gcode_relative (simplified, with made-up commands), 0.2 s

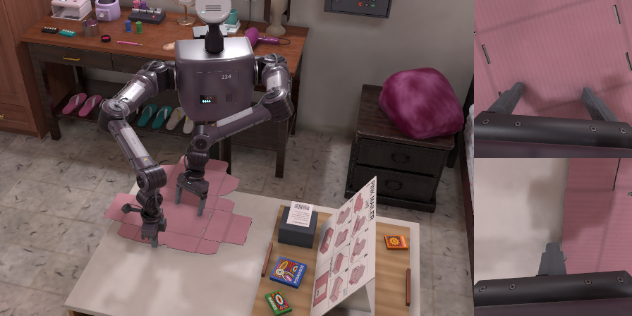R 597 -271 28, 1 -1 -100, -96 28 -1, 0. L 422 -143 17, 23 -22 -95, -70 -71 0, 96. Base. Camera 1909 -186 1450, -77 11 -63, 14 99 1

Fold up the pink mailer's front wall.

T1 G91 G1 X0.7 Y-0.4 Z-0.6 A0.0 B0.0 C0.0 S1.4
T2 G91 G1 X0.0 Y0.0 Z0.0 A0.0 B0.0 C0.0 S96.2
